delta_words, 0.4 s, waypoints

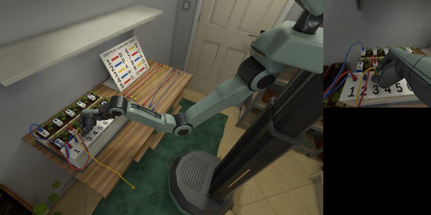R -326 658 441, -40 82 -41, -67 5 74, 0, tips 22 43 148, 22 68 150, 9 54 76, -14 52 68. Base. Camera 1613, 6 72 69, 100 -9 0

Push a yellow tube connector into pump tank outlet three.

R right 1 down 12 near 1 tipright 2 open 1t504541479i509459477m500500500r500500499 B500500500
